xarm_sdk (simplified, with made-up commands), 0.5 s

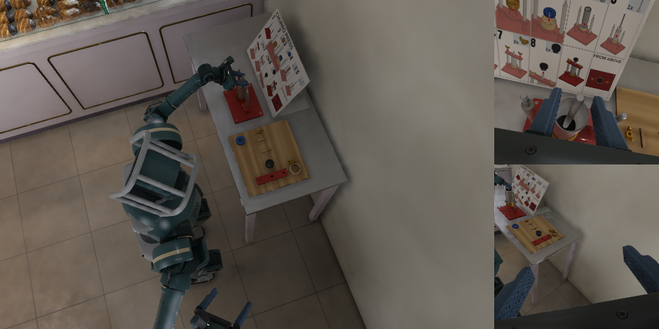R 176 -397 545, 69 60 -40, 72 -55 43, 110. L 460 522 211, 78 5 -62, 6 -100 0, 37. Base. Camera 193 -478 1819, 10 35 -93, 97 -26 1
right.set_servo_cartesian([175.8, -397.4, 545.4, 133.4, -53.9, 93.3])
right.set_gripper_position(850)
left.set_servo_cartesian([459.6, 522.3, 210.8, -179.7, -51.4, 3.3])
left.set_gripper_position(290)
base.move(0.0, 0.0, 0.0)

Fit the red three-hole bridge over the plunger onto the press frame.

right.set_servo_cartesian([175.8, -397.5, 544.9, 133.4, -53.9, 93.3])
left.set_servo_cartesian([441.2, 521.0, 213.9, -179.7, -51.3, 3.3])
left.set_gripper_position(308)
base.move(-0.1, 0.2, 0.0)
